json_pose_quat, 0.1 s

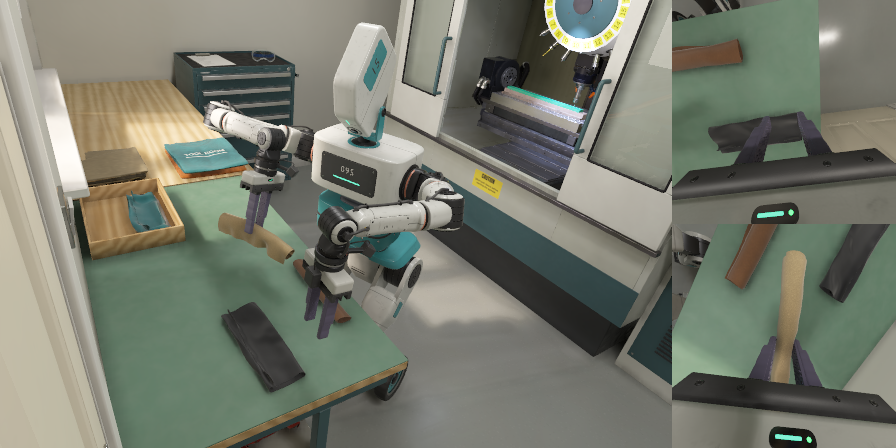R 435 -112 140, 27 0 -96, 96 0 27, 29. L 607 253 122, 7 -7 -100, 39 92 -4, 50. Base. Camera 1229 687 837, -72 -47 -51, -59 80 8
{"right": {"position": [0.435, -0.112, 0.140], "rotation": [0.096, 0.700, 0.701, 0.099], "gripper": 0.029}, "left": {"position": [0.607, 0.253, 0.122], "rotation": [0.041, 0.201, 0.978, -0.027], "gripper": 0.050}, "base": [0.000, 0.000, 0.000]}

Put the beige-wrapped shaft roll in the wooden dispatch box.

{"right": {"position": [0.435, -0.112, 0.142], "rotation": [0.096, 0.700, 0.701, 0.100], "gripper": 0.020}, "base": [0.007, 0.000, 0.000]}
